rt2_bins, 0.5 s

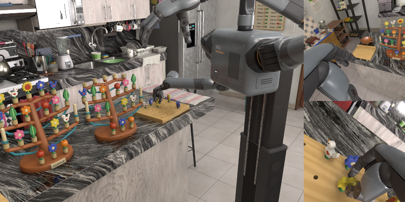R 160 -713 73, 5 -6 -100, 36 -93 7, 5, tips 17 31 124, 25 62 125, 6 44 74, -13 40 66. L 531 278 641, -2 -34 -94, -96 26 -7, 96, tips 17 13 122, 29 -106 123, 6 -107 125, -18 -107 121. Base. Camera 836 969 743, -33 -88 -35, -93 36 -3

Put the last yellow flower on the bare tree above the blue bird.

0 128 128 124 128 128 128 255 129 132 127 128 125 127 128 128 126 128 128 126 128 128 128 128 128 128 0 128 128 128 128 128 128 128 128 128 128 128 128 128 128 128
